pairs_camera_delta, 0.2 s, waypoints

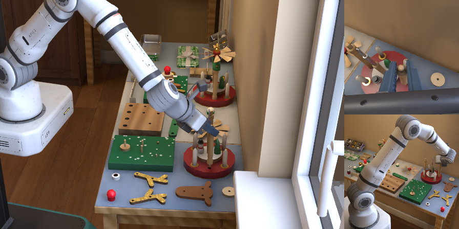R 117 46 1675, 63 43 64, 47 45 -76, 16. Camera 1052, 2 -86 -51

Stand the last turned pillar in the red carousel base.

position x=+1 y=+3 z=+5 rotation rx=+0.2 ry=-0.4 rz=+0.7 grip=-6
